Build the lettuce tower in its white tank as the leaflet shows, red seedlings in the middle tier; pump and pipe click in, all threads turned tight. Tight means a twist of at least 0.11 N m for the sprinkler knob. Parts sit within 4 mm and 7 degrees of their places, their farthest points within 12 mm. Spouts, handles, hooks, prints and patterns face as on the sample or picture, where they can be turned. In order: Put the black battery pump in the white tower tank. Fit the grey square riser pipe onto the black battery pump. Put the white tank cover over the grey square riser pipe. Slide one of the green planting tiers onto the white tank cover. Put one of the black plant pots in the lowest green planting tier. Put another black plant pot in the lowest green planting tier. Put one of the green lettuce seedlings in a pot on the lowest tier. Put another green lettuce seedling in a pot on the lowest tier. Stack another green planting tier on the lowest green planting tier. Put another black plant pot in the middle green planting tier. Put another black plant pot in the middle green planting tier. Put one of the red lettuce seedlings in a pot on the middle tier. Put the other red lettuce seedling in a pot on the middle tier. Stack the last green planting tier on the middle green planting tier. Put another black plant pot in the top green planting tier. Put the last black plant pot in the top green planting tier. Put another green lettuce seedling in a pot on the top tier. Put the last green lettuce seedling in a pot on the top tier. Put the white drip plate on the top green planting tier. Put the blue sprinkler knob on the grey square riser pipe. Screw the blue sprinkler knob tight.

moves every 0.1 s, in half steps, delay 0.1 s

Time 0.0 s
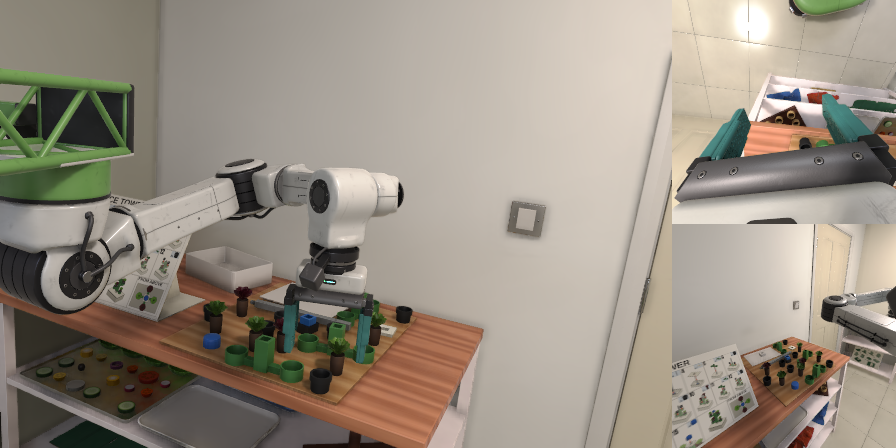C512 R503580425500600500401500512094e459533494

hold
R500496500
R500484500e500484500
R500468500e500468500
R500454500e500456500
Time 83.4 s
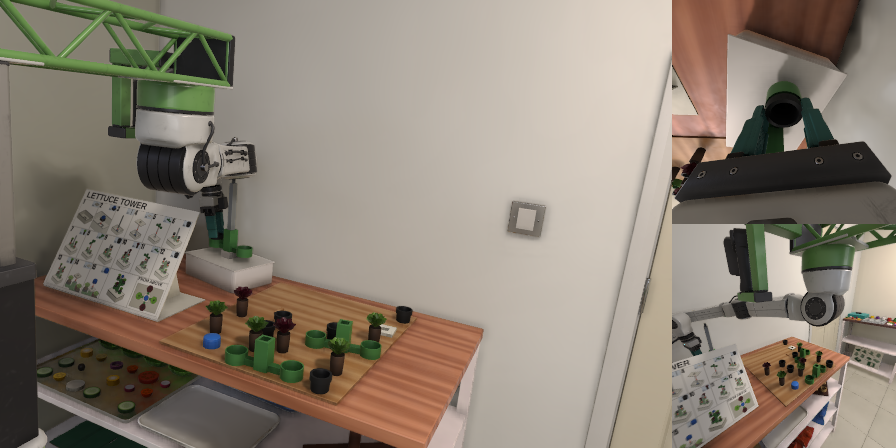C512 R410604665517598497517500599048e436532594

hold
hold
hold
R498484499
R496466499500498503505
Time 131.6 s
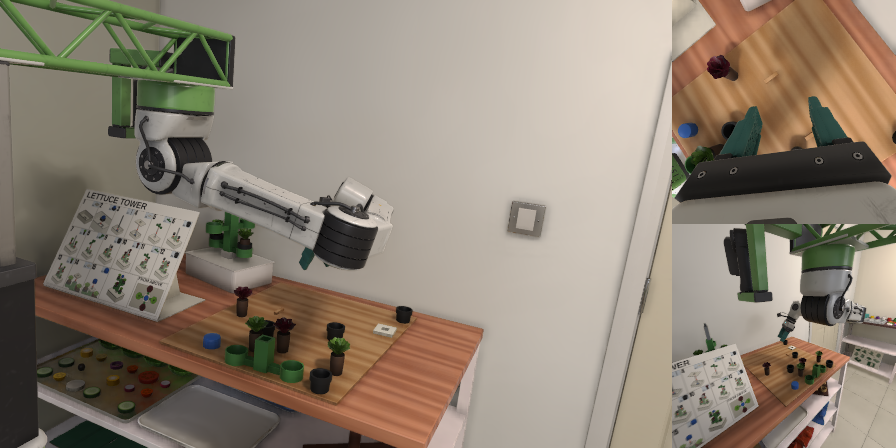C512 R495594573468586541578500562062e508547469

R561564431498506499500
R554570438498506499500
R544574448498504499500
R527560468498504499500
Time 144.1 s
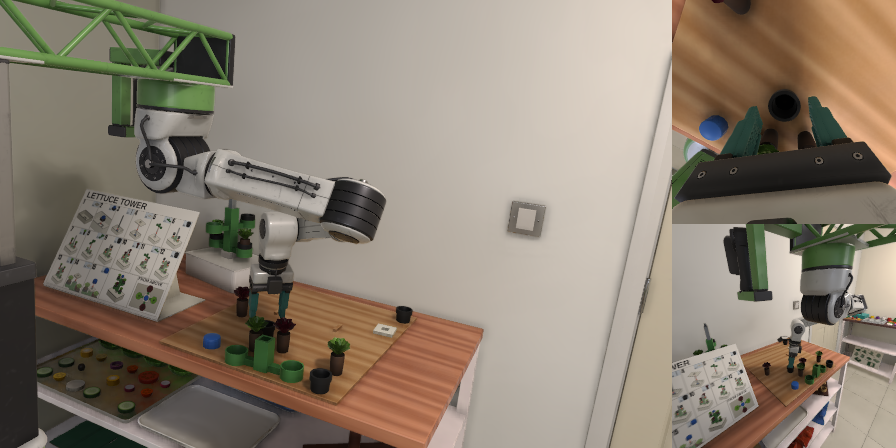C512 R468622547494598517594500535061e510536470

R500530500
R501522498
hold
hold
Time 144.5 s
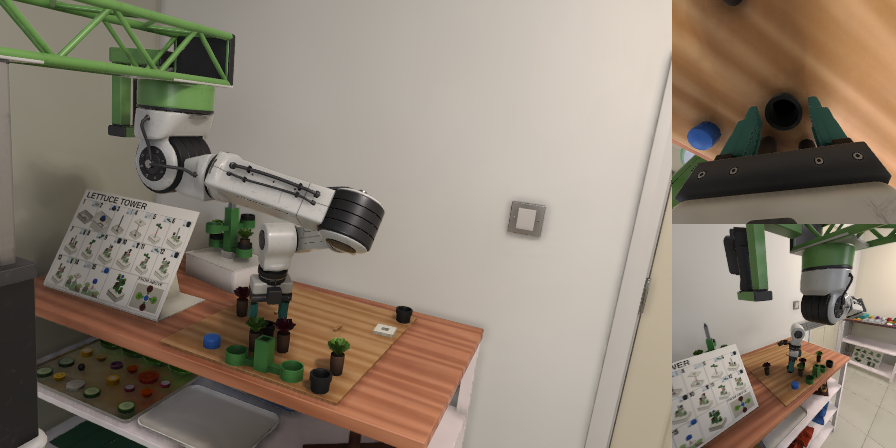C512 R468627547494598517594500535061e510539470

hold
R498500499499500502481
hold
hold
hold
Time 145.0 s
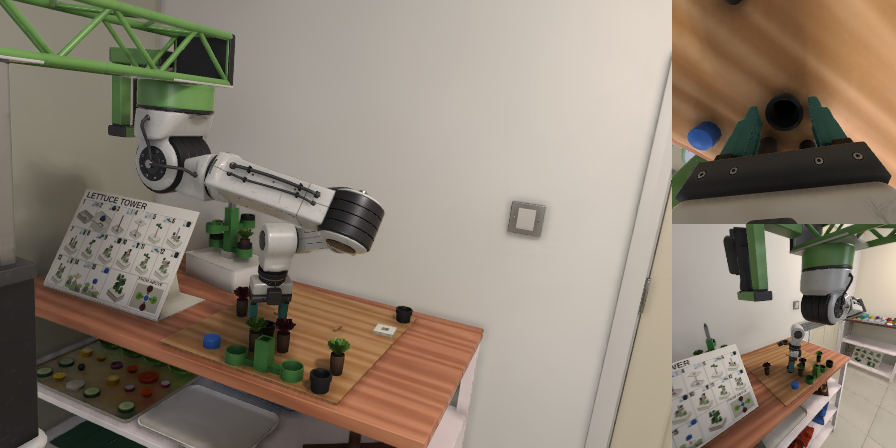C512 R468627547493598516594501535061e510540470

hold
hold
hold
hold
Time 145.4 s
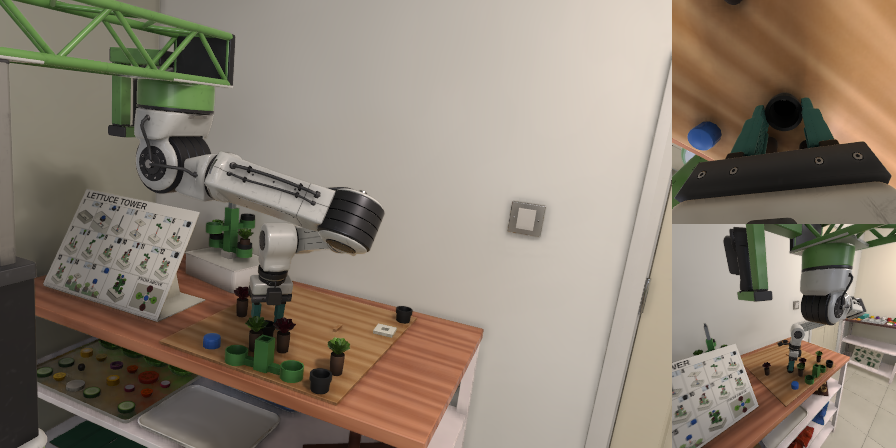C512 R468627547493598516594501535044e510540470

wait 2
R500484500
R499466502
R497440508e505468503
R491422516
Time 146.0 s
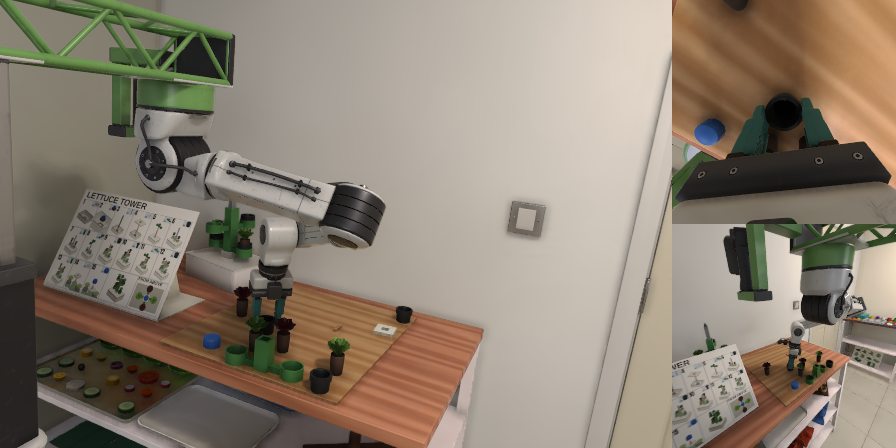C512 R468620548493598516594501535044e511536470

R479414534
R468416553
R459422569
R456430577
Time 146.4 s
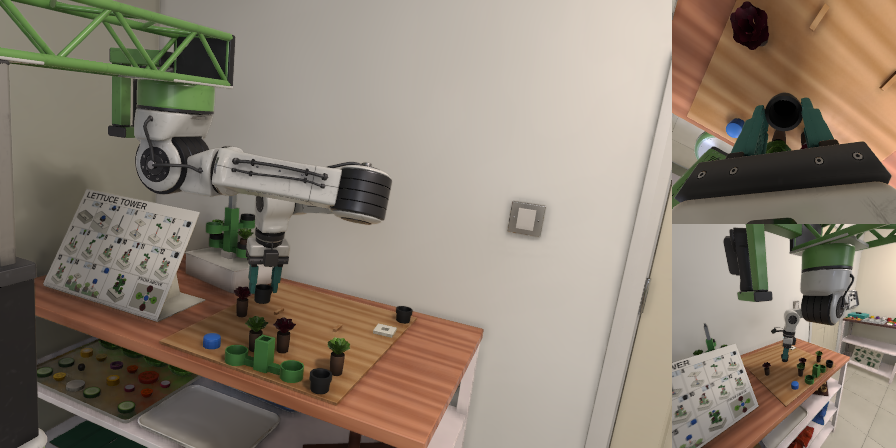C512 R462602558493598516594501535044e515527485

R452436581
R451440583
R447446585
R447450585
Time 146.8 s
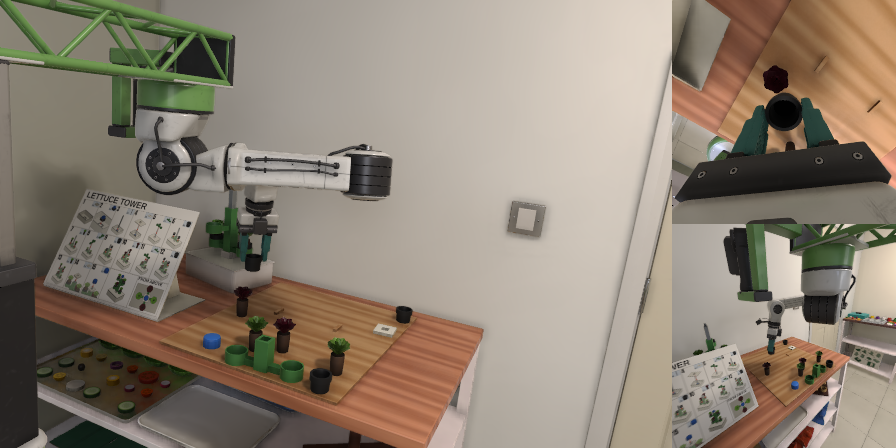C512 R453590573493599516594501535044e516523505

R448452588501500498500
R448454588
R447458590
R447460590
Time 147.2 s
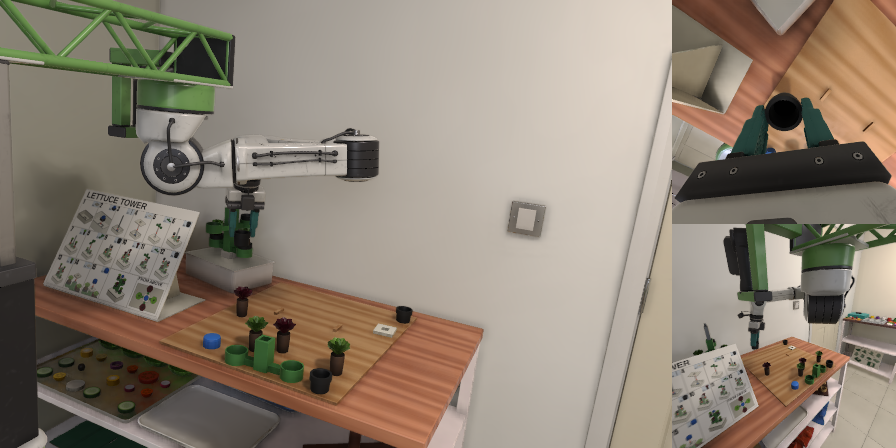C512 R440579595494599516594500535044e509516536

R445464591
R446466594
R444472593
R443476595
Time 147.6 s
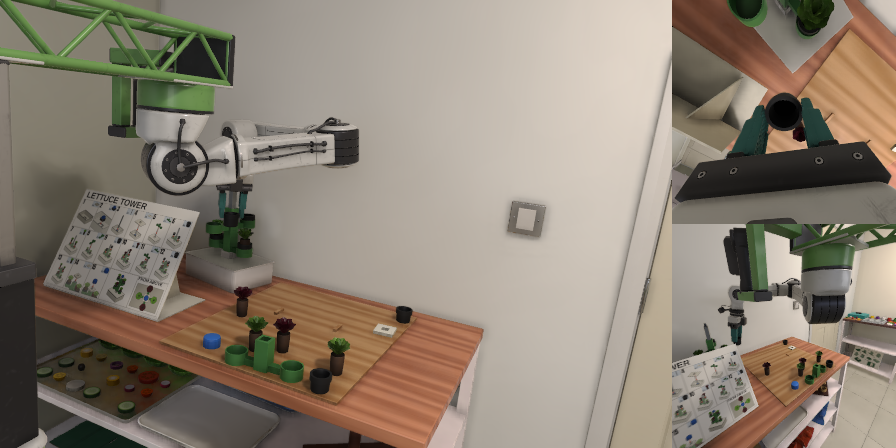C512 R428572615494599516594500535044e498512556

R443484595
R446492594
R449510589
R456528577
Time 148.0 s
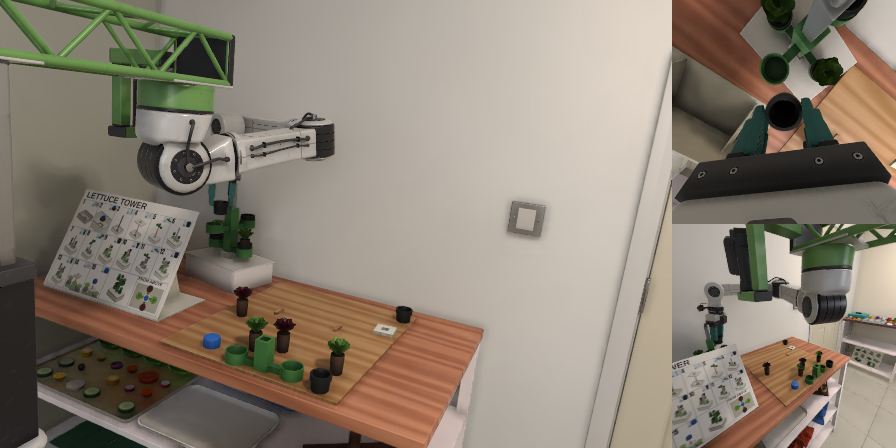C512 R416571635494599516594500535044e483513572

R471536548
R488534521
R500522507
hold
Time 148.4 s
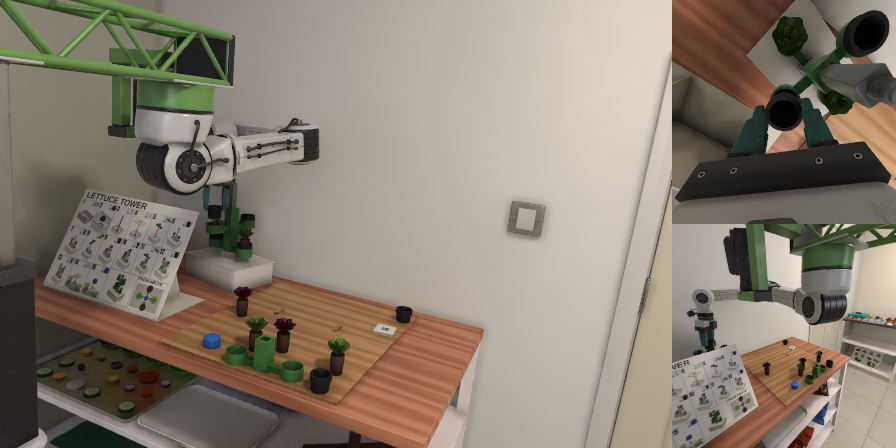C512 R412577641494599516594500535044e477516577

hold
hold
hold
R500512497
R501524496
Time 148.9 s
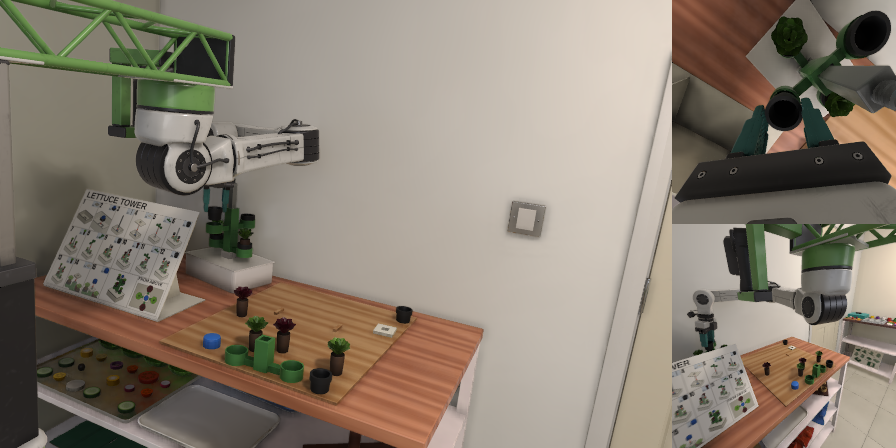C512 R412578641494598517594500535044e478517577

R500532497
R500532500
R500528500
R501522498
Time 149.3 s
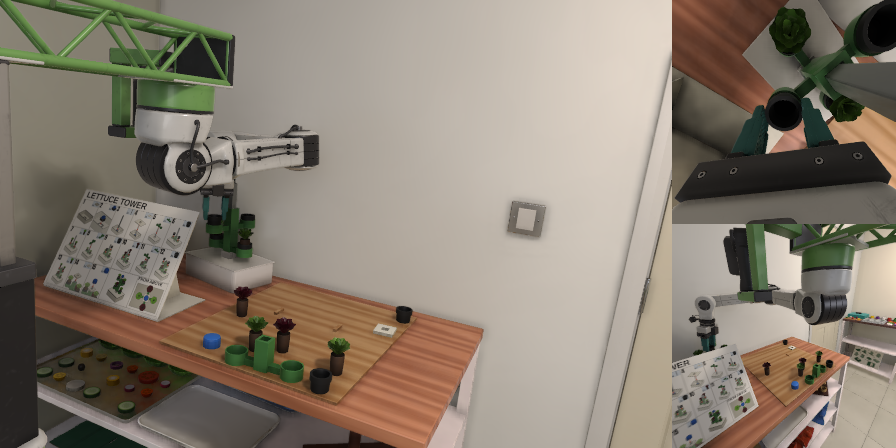C512 R412585641494598516594500535044e478521577

hold
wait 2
R500500500500500500512
hold
hold
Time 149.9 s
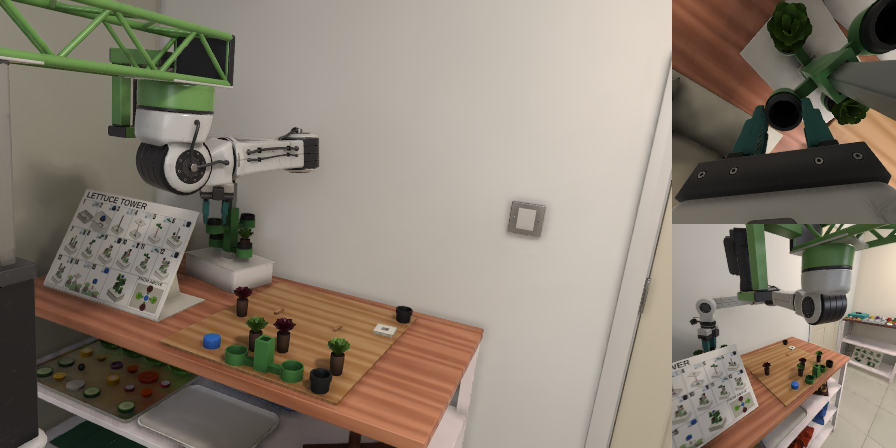C512 R412587641494598516594500535044e478522577

hold
hold
hold
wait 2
R500484497499498502500
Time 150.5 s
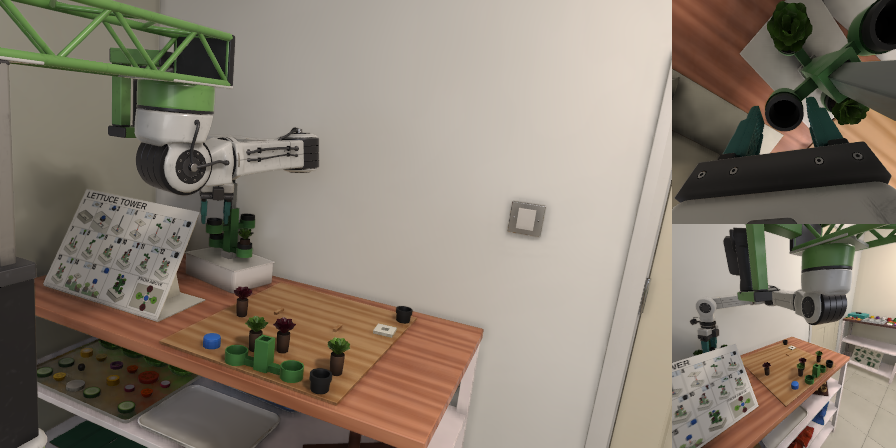C512 R412587641494598516594500535056e478522577

R503468492497496500510
R512460476495492497500
R520466458491486496500
R534482431487478494500
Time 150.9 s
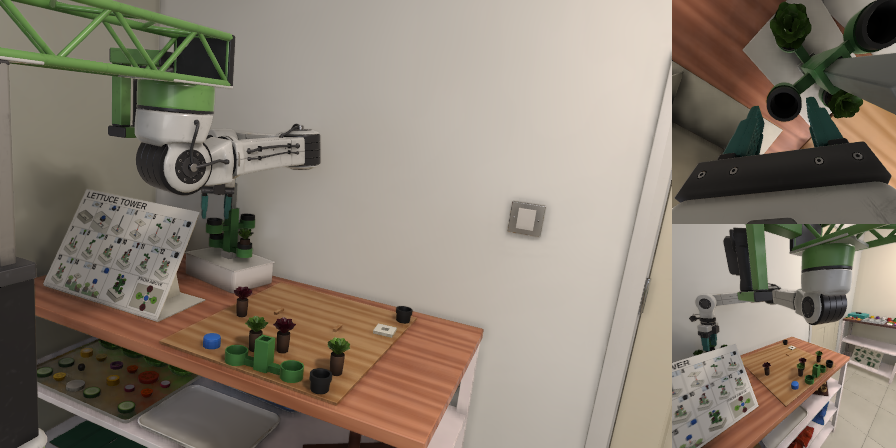C512 R414581638495599514592500539058e480517575

R547502409484472491500
R553516400481468489500e546506459
R555524402479468488500e543510460
R552530405480468486500e535504464
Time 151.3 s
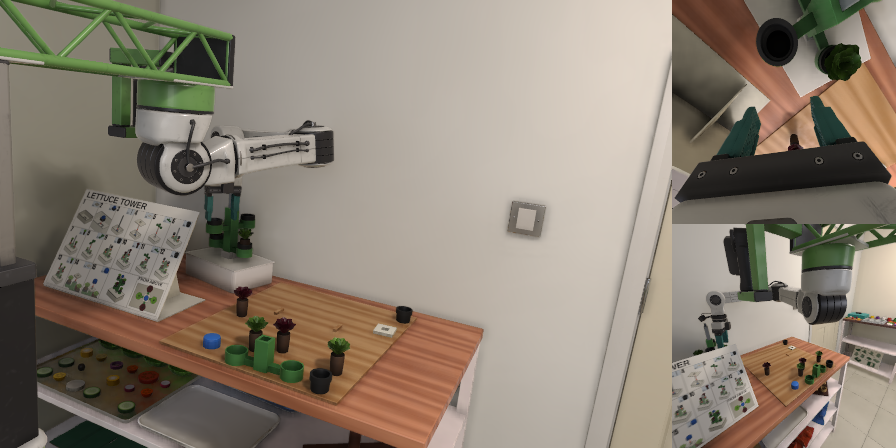C512 R424581619500600501582500557066e490517566

R553534408482466485500
R552538409484466484500
R552542412484468484500
R552546412485468482500
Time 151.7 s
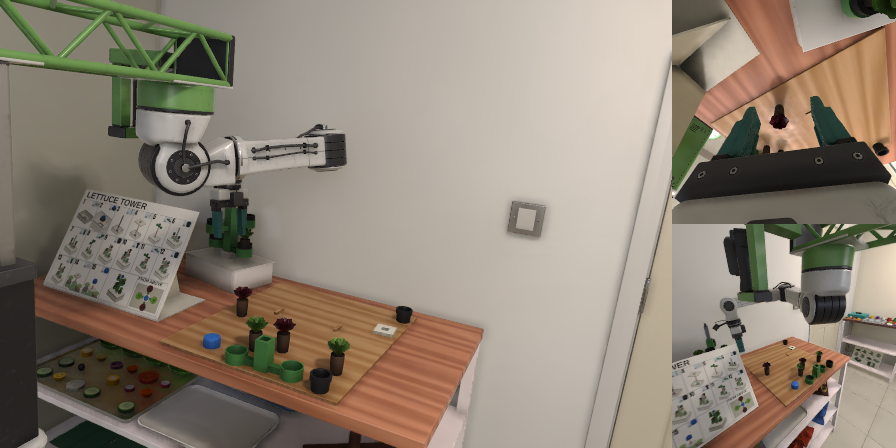C512 R435589599512599491566499575066e496517559

R551550414485468482500
R549556417488470482500
R542558430492474484500
R529550452494484491500
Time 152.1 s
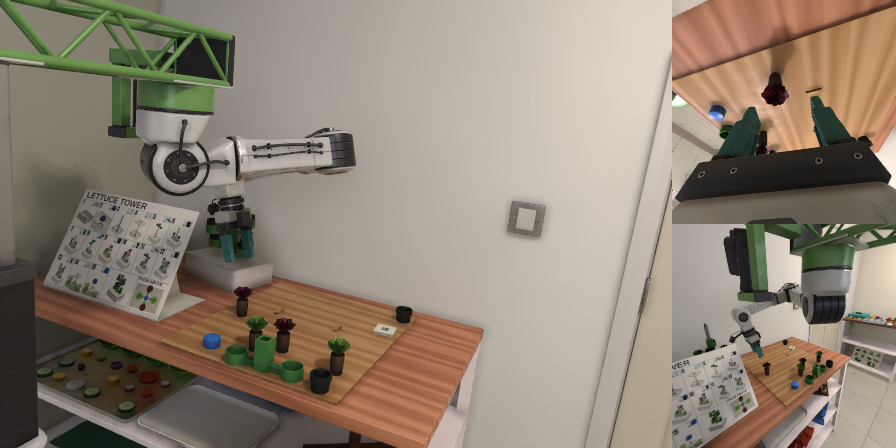C512 R445599584525596486549500587066e499518555

R515538476496492495500
R504520491
hold
R500500500
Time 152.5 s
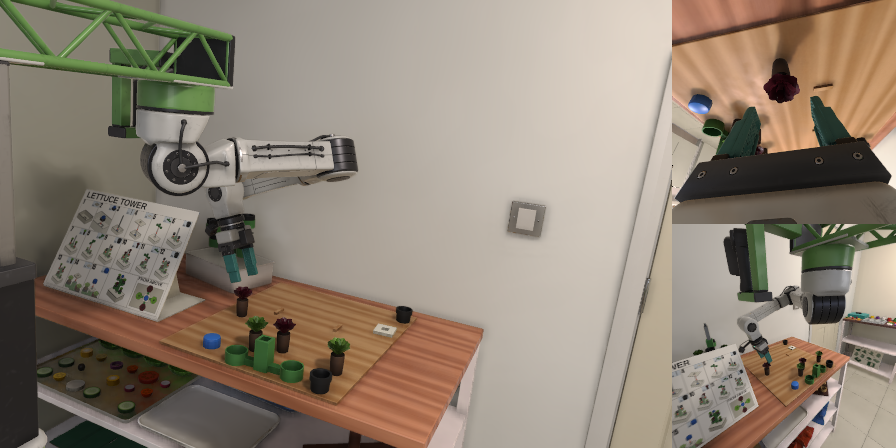C512 R449607577531594486542500591066e500521554

hold
R500502500500500500497
R500512500500500500496
R500526500
R500538500
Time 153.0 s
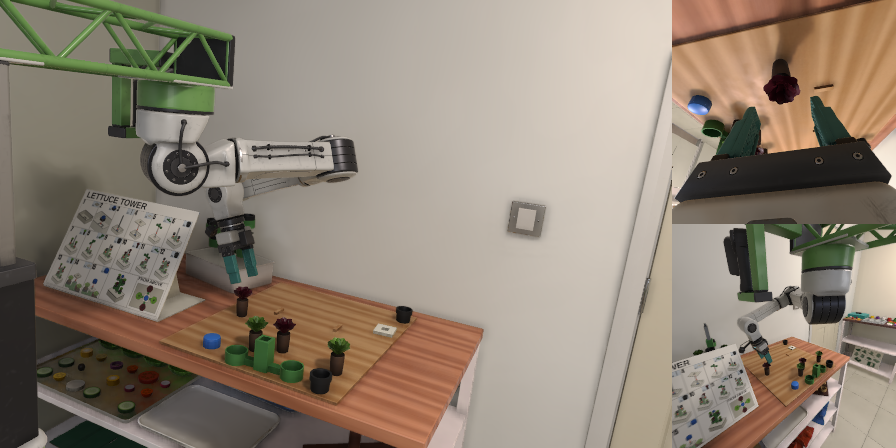C512 R449609577531594486542500591062e500523554

R500544500500500500497
R500538500
R500528500500500500497
hold
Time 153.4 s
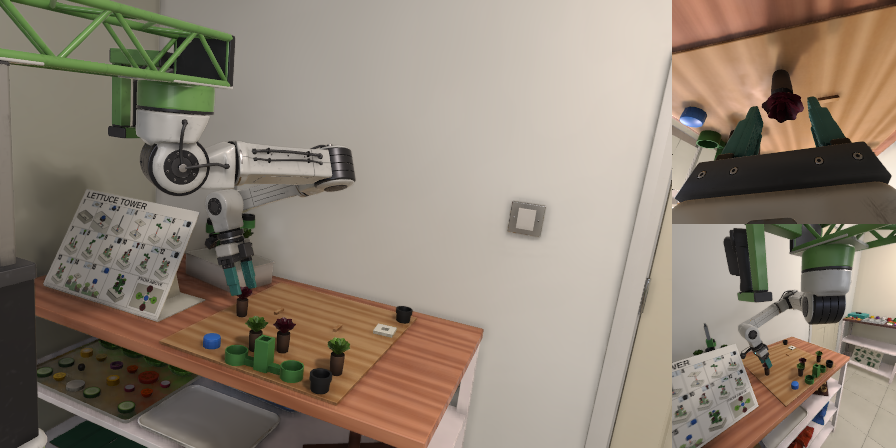C512 R449618577531594485542500591056e499529556

R500504500500500500497
hold
R500500500500500500497
hold
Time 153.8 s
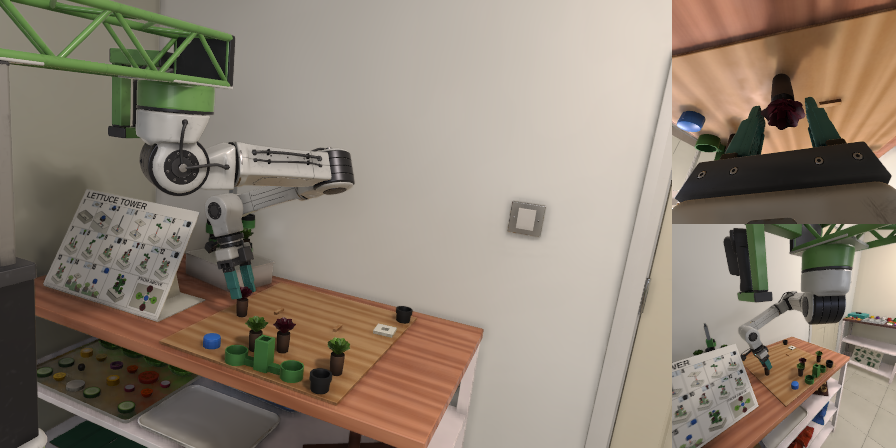C512 R449619577531594485542500591051e499529556

hold
R500484500500500500497
R499466502
R500450507502496501500
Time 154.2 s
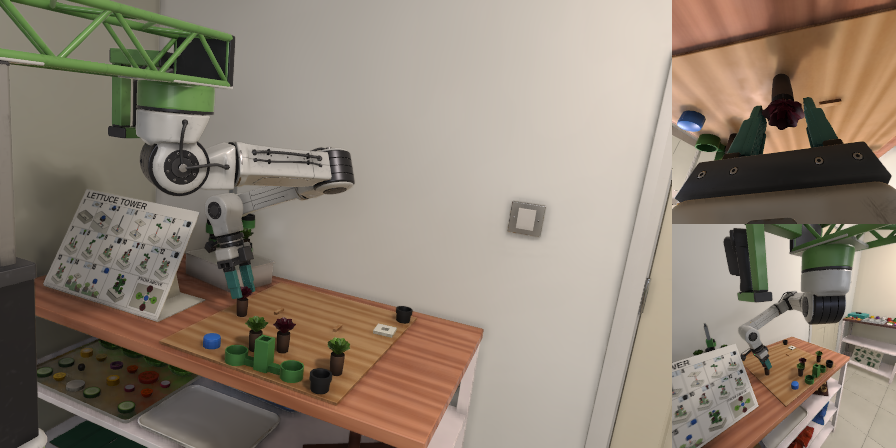C512 R449618577531594485542500591049e499528556

R500440517500492500500
R503432544500482500497e495456504
R505430569500474500496
R506432585500470500500
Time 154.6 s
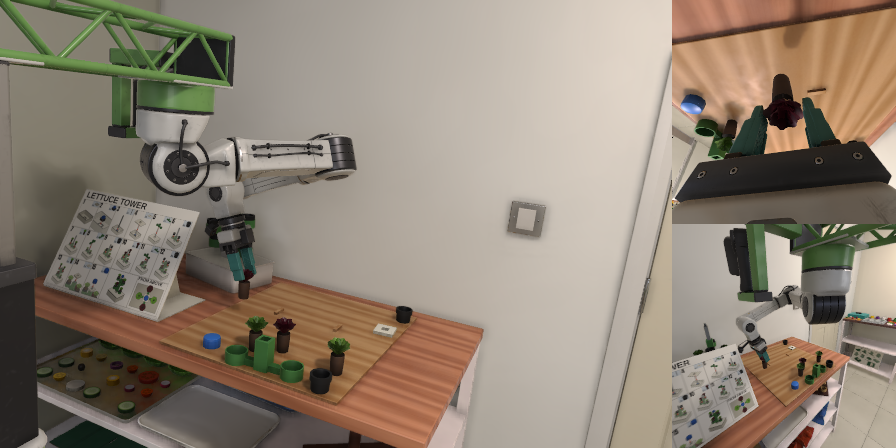C512 R449604584532594489533500594046e499517556

R504434591500466500500
R502436594500464500500
R502436594500464500500
R501438596500462500500
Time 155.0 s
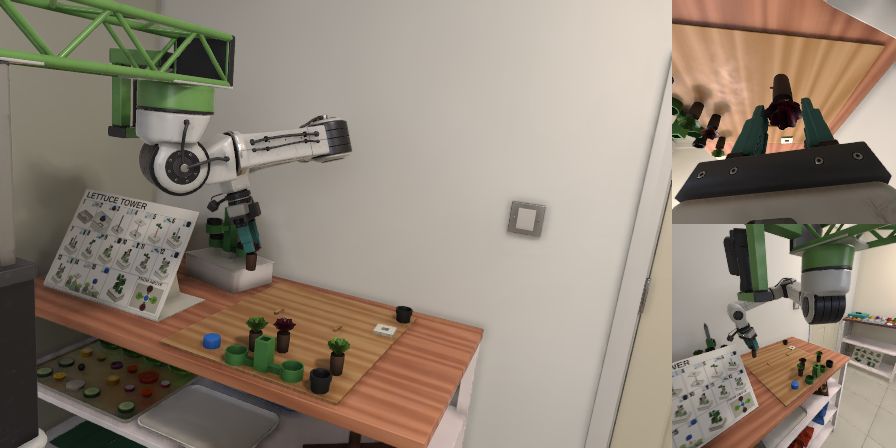C512 R450590603534594497509501600044e494508560

R499438595501460498500
R496440595501460498500
R493440593500462500500
R491440592502462501500
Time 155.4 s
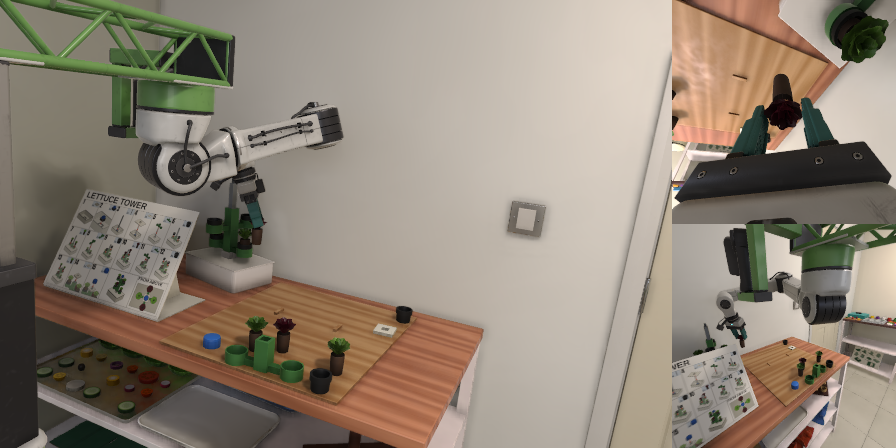C512 R450577624534594506480501598044e487503565

R489440592503460500500
R484440592501460498500
R479440593500462500500
R471440592500462500500
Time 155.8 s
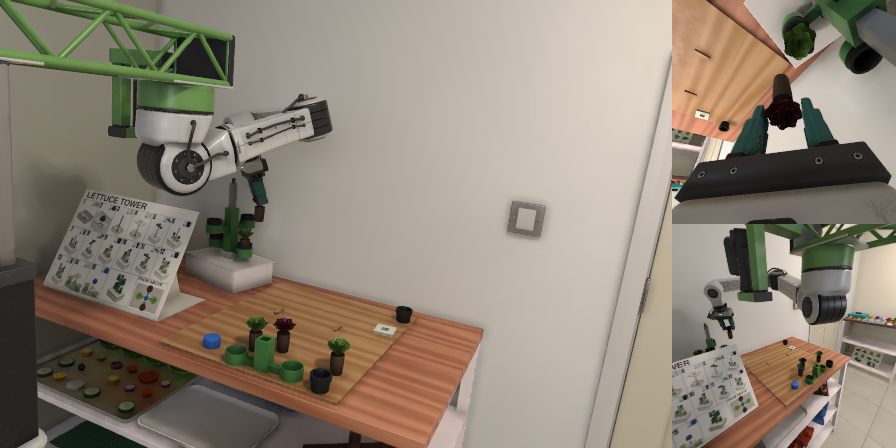C512 R447566641531594515456500590044e482500570

R465446591502464501500
R458464583503468500500
R456490572501472498500
R463528552501476498500
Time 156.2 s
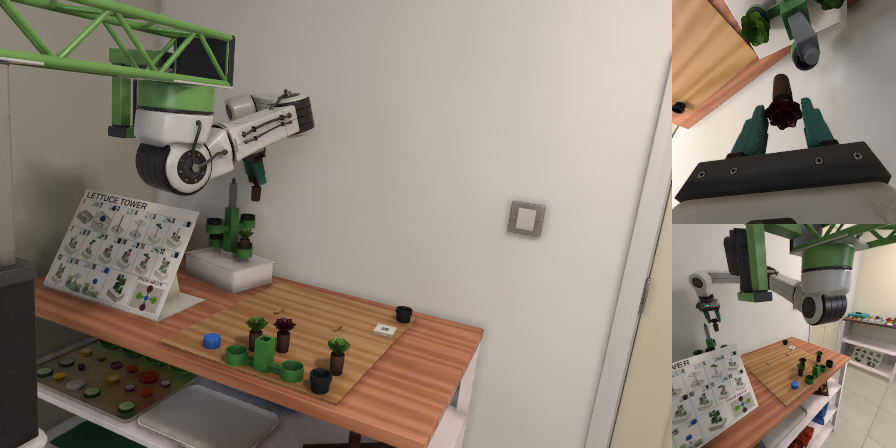C512 R440555660525594522435500576044e470500578

R474558533500478500500
R487560515500484500500
R494544505
R498522499503498500500
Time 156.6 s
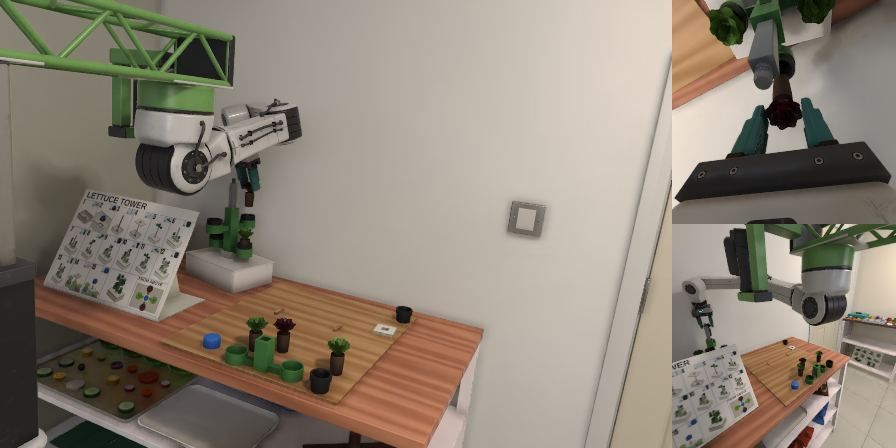C512 R434565669522594525423501564044e464507583

hold
hold
hold
hold
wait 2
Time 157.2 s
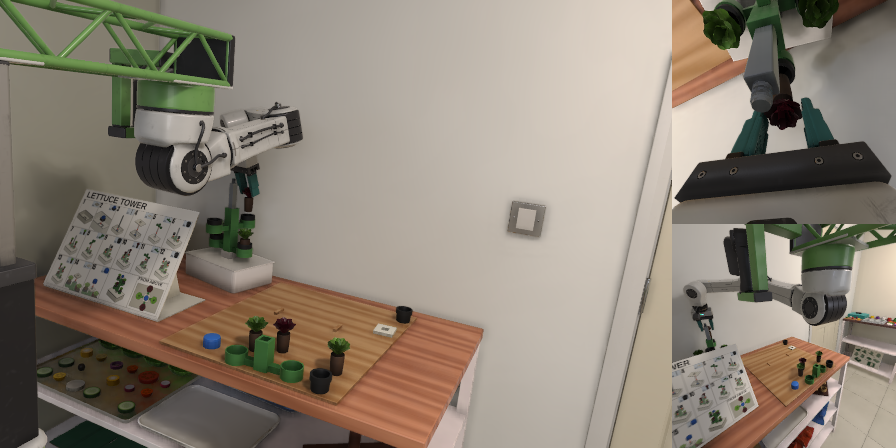C512 R434567668522594526423500564044e465507583

hold
R500508500
R500518500499500502500
R500528500
R501532498
R500532497
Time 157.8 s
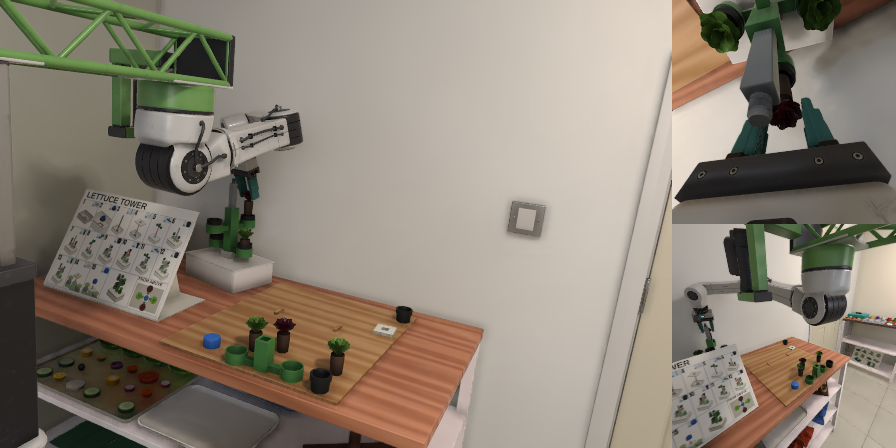C512 R434571668522594526423500564044e465510583

R498530499
R500522500
R500516500
R501508498
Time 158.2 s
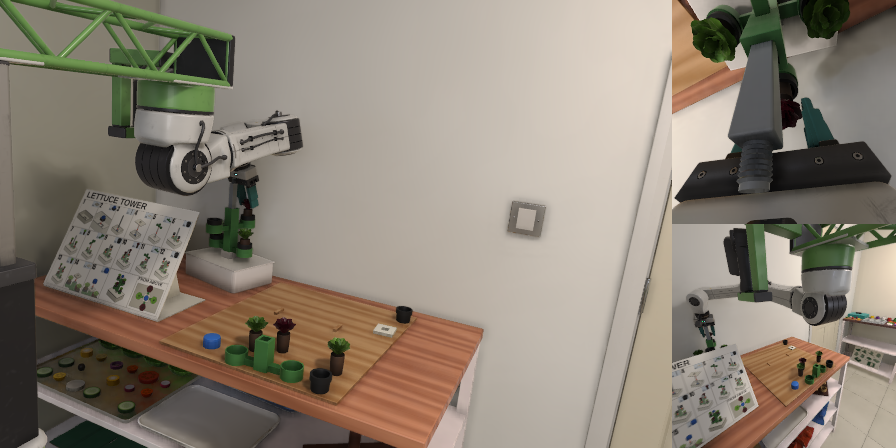C512 R434577668522594526423500564044e466513584

hold
hold
R500500500500500500515
hold
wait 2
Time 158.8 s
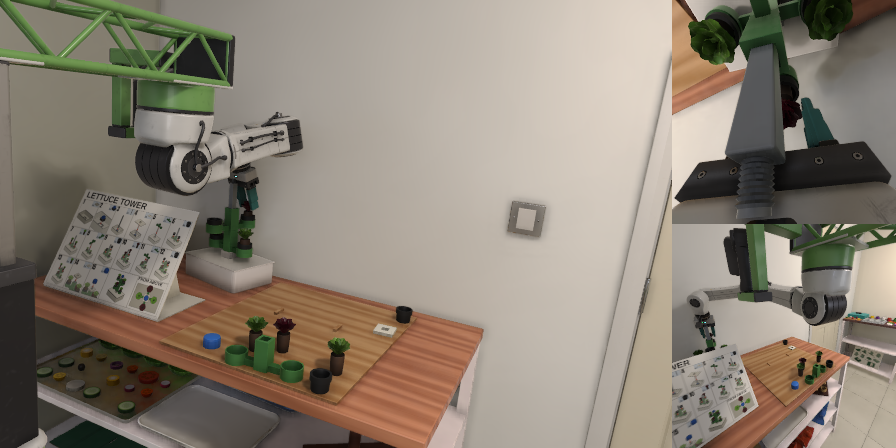C512 R434578668522594526423500564045e466513584

hold
hold
hold
hold
R498486496
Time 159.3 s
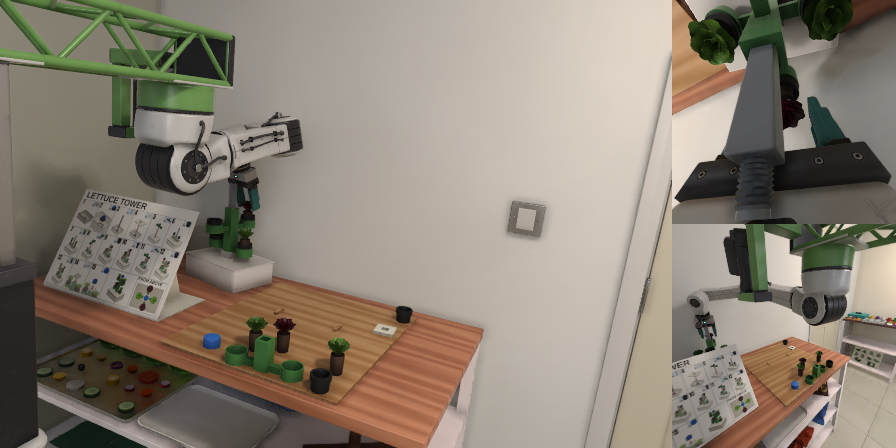C512 R434578668522594526423500564059e466513584

R494470491500500500507
R501452481500502500500
R511444471499504502500
R540452457499508502500
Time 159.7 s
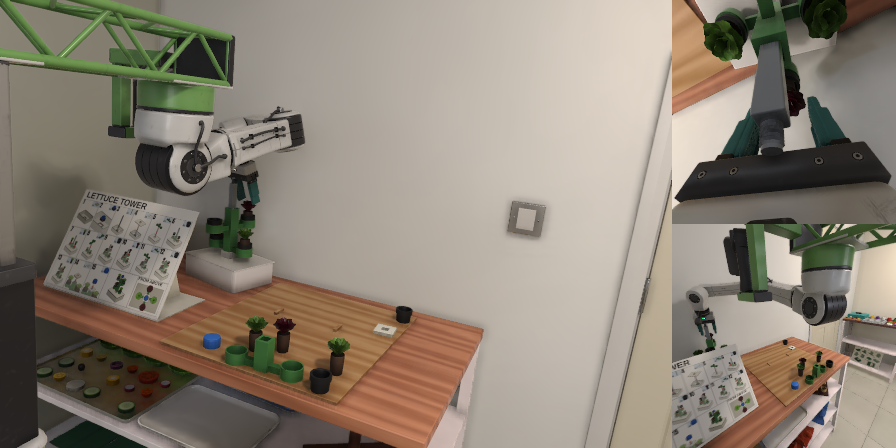C512 R435569665522594525424500565059e468508581

R568470445497508500500
R583490434496510502500
R582502428498510503500
R575512421498510503500e577504432
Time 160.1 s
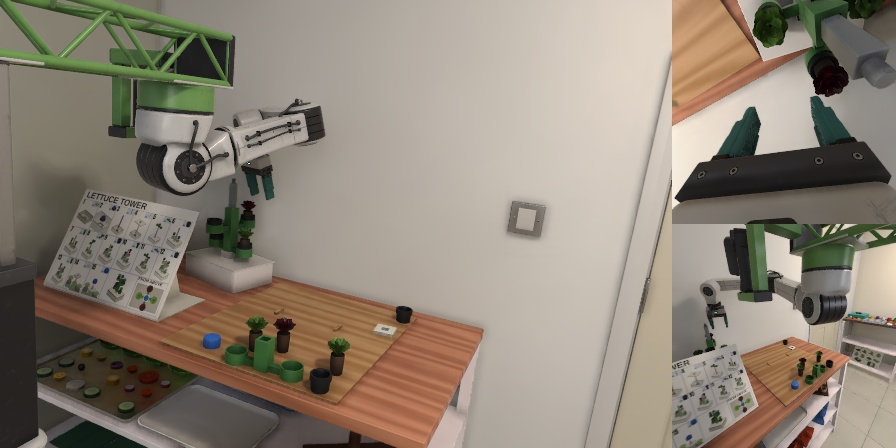C512 R451566651522595523429500570066e483503569

R569516416496510502500
R561520411496510502500
R554522406496510502500
R548524401498512503500
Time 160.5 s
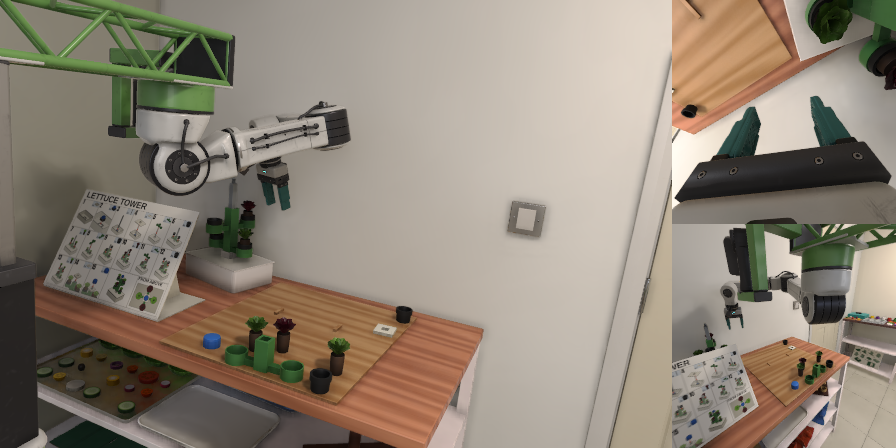C512 R462569635522596520433500575066e494504558

R541526400498512503500
R535526398496512502500
R531526397495512504500
R528526395497512505500
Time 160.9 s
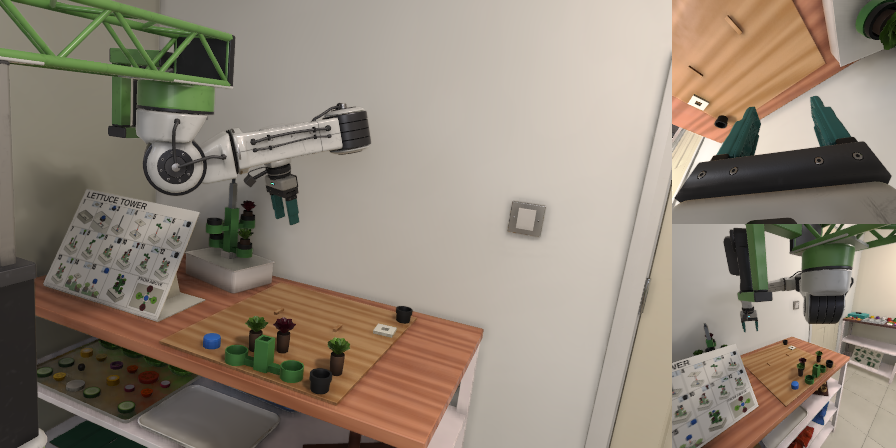C512 R471575614522596516440500580066e505504540

R523528394498512503500
R519528393496512502500
R518528395496512502500
R516530394497510505500
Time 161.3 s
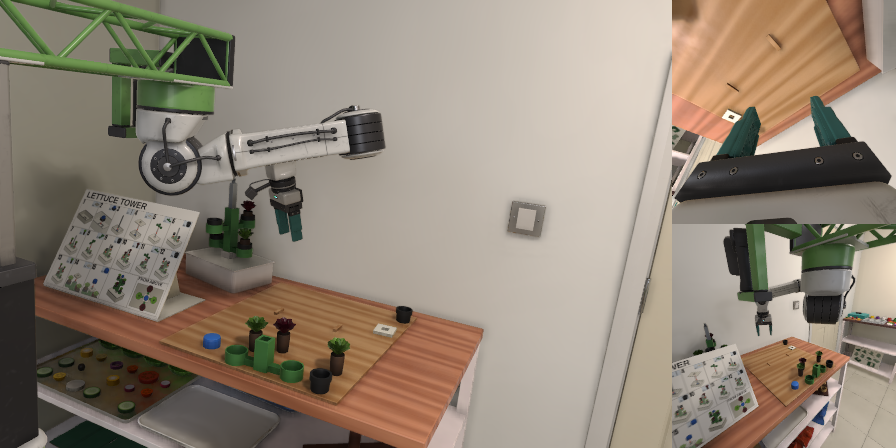C512 R476581591521597513447500585066e512505522

R514530393497510505500
R512530393498512503500
R509532394498512503500
R508534395498510503500
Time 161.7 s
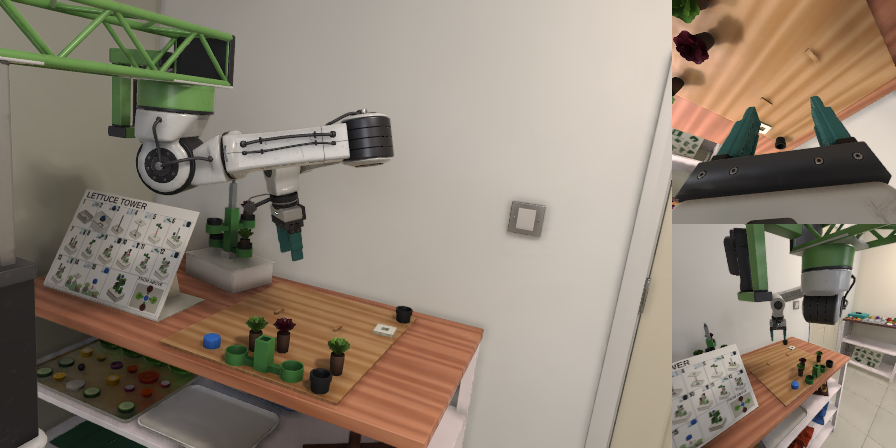C512 R479589565519598510455500589066e514507496

R508536395498510503500e488520396
R507540397498510503500
R504544400498508503500
R503548409499508502500
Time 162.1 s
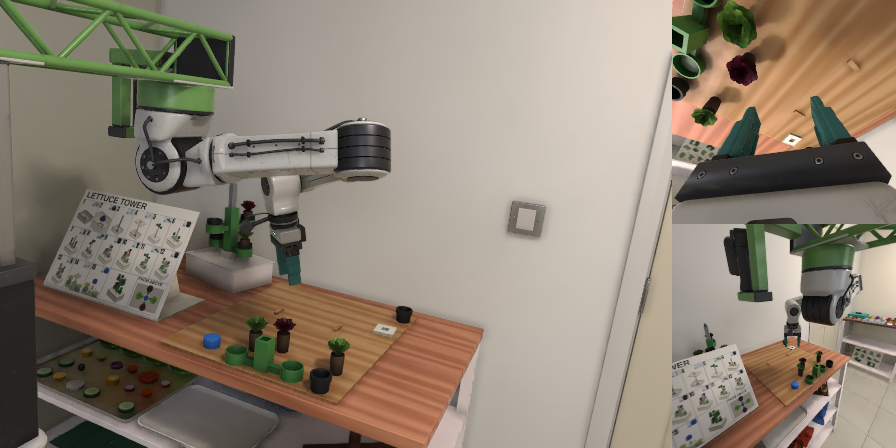C512 R480597543517598507461500592066e511511473

R504552422499508502500
R502546448
R501536474
R500520493
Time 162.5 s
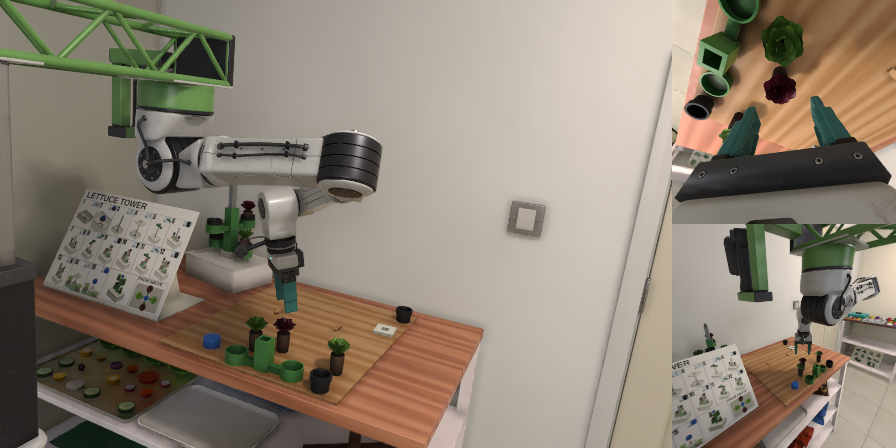C512 R481607532516598507465500594066e506516461

hold
hold
R500512500499502502497
R500528500499502502496
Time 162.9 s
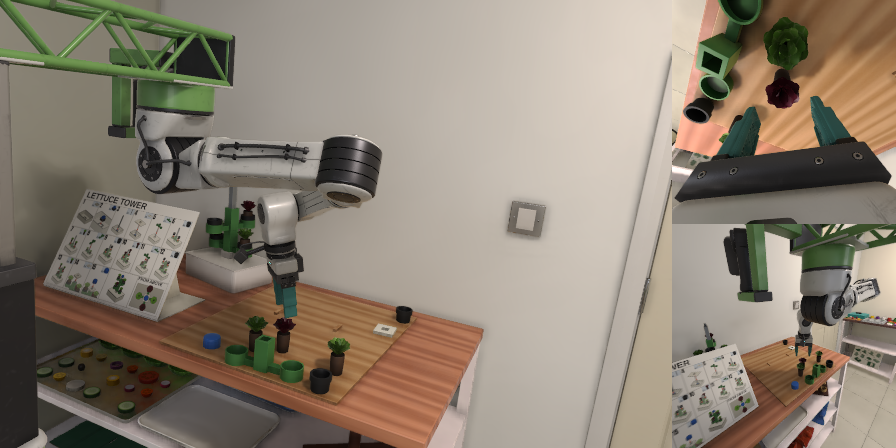C512 R481609531516599506465500594066e507517461

R500540500
R500544500
R500538500e503538502
R498528499500500500497
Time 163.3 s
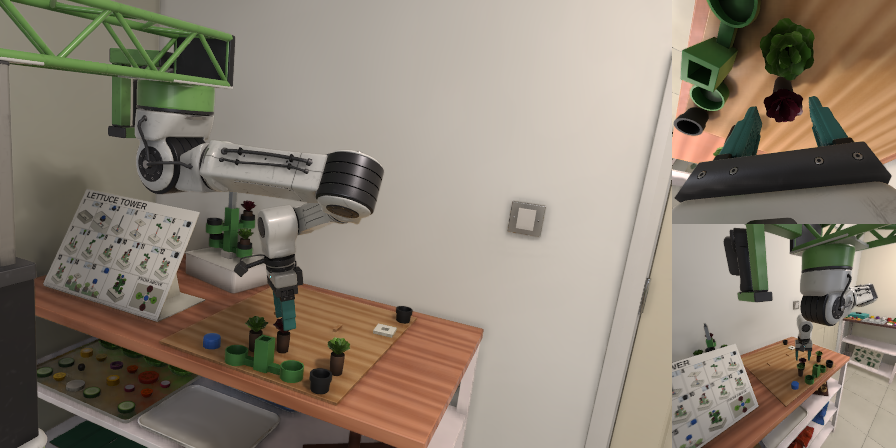C512 R481618531516599506465500594062e508525462

R498514499
R500504500500500500497
hold
R500498500500500500497
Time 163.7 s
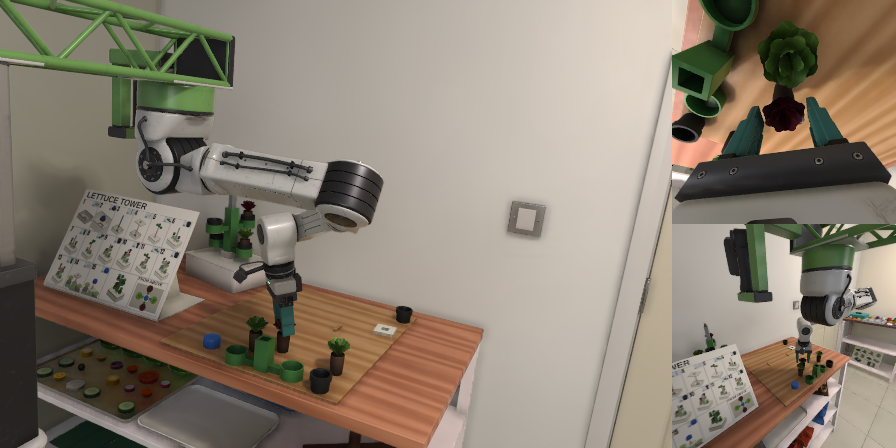C512 R481619531515599506465500594056e508527462

hold
R500500500501500498497
hold
R500500500500500500500
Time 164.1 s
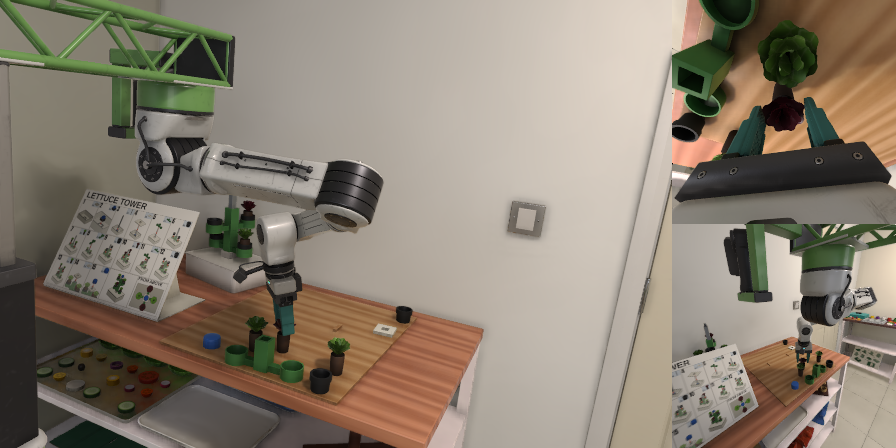C512 R481619531516598506465500594051e508526462

R500500500500500500497
hold
hold
hold
R500500500500500500497
